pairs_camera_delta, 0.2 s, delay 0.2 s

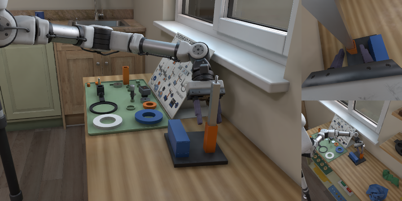R 177 58 849, 8 94 -34, -99 4 -11, 48. Base. Camera 492, 1 -92 -39

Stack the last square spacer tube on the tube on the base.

position x=-17 y=-78 z=+21 rotation rx=+1.9 ry=-3.8 rz=+0.1 grip=-6 | base forward=+0 left=+0 turn_left=+0.0
